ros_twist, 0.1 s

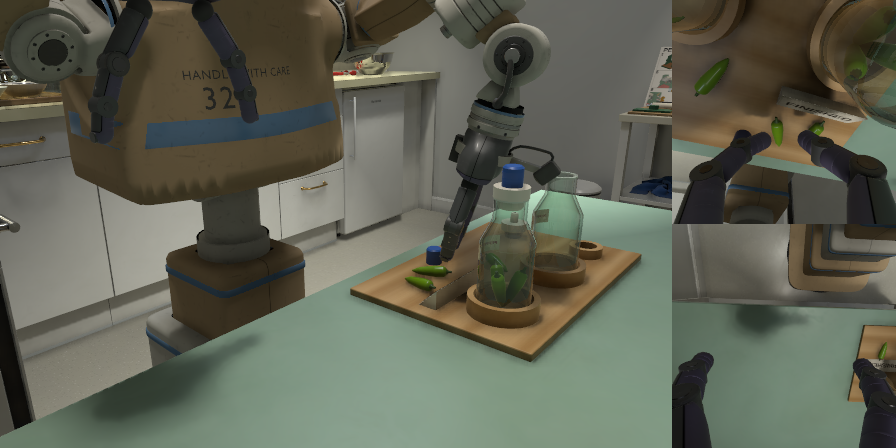R 327 -272 245, 0 0 -100, 0 100 0, 126, tips 0 -74 146, 0 74 147. L 421 35 61, -24 -9 -97, 34 -94 0, 24, tips 0 21 146, 0 -20 147. Base. Camera 768 -539 302, -66 69 -31, 73 69 -2

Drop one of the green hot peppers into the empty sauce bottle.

right_twist: {linear: {x: 0.000, y: 0.000, z: 0.000}, angular: {x: 0.00, y: 0.00, z: 0.00}}
right_gripper: {position: 0.126}
right_thumb: {thumb_x: 0.000, thumb_y: 0.000, thumb_z: 0.000}
right_index: {index_x: 0.000, index_y: 0.000, index_z: 0.000}
left_twist: {linear: {x: -0.011, y: 0.003, z: -0.010}, angular: {x: 0.00, y: 0.00, z: 0.00}}
left_gripper: {position: 0.025}
left_thumb: {thumb_x: 0.000, thumb_y: 0.000, thumb_z: 0.000}
left_index: {index_x: 0.000, index_y: 0.000, index_z: 0.000}
cmd_vel: {linear: {x: 0.000, y: 0.000}, angular: {z: 0.00}}
